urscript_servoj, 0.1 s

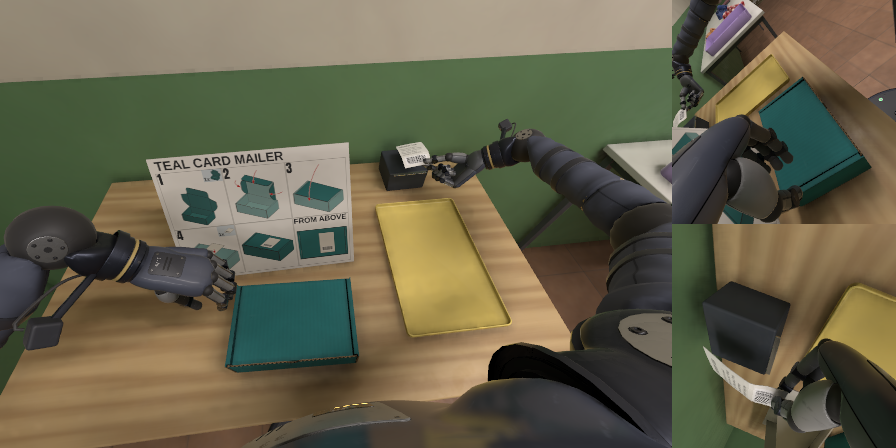R joints 48 60 -55 56 130 -66 91, 611 -402 918, 48 88 0, 0 0 -100, 0, tips 15 42 123, 17 52 125, 6 44 66, -9 40 59, -21 39 53. L joints 33 54 -35 130 93 -83 -40, 337 151 959, 0 0 -100, 17 99 0, 26, tips 15 -26 124, 21 -67 126, 4 -67 125, -13 -68 121, -27 -70 109. Torso joints 711. Base. Head -15 54. Camera 122 -19 1413, 57 -15 -81, -25 -97 0
servoj([0.8339, 1.0508, -0.9630, 0.9844, 2.2750, -1.1484, 1.5938]) # right
rq_move(255) # right
set_thumb([0.015, 0.042, 0.123]) # right
set_index([0.017, 0.052, 0.125]) # right
set_middle([0.006, 0.044, 0.066]) # right
set_ring([-0.009, 0.040, 0.059]) # right
set_little([-0.021, 0.039, 0.053]) # right
servoj([0.5718, 0.9441, -0.6127, 2.2723, 1.6232, -1.4459, -0.7005]) # left
rq_move(186) # left
set_thumb([0.015, -0.026, 0.124]) # left
set_index([0.021, -0.067, 0.126]) # left
set_middle([0.004, -0.067, 0.125]) # left
set_ring([-0.013, -0.068, 0.121]) # left
set_little([-0.027, -0.070, 0.109]) # left
set_torso([0.711])
set_base([0.000, 0.000, 0.0000])
set_head([-0.2544, 0.9358])

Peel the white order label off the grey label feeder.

servoj([0.8274, 1.0596, -0.9599, 0.9979, 2.2796, -1.1441, 1.5938]) # right
set_thumb([0.016, 0.050, 0.120]) # right
set_index([0.018, 0.044, 0.122]) # right
set_middle([0.006, 0.044, 0.064]) # right
set_ring([-0.010, 0.040, 0.058]) # right
set_little([-0.021, 0.040, 0.052]) # right
servoj([0.5691, 0.9488, -0.6102, 2.2834, 1.6224, -1.4430, -0.6949]) # left
rq_move(185) # left
set_middle([0.004, -0.068, 0.125]) # left
set_ring([-0.013, -0.069, 0.121]) # left
set_little([-0.027, -0.071, 0.109]) # left
set_base([-0.004, 0.000, -0.0029])
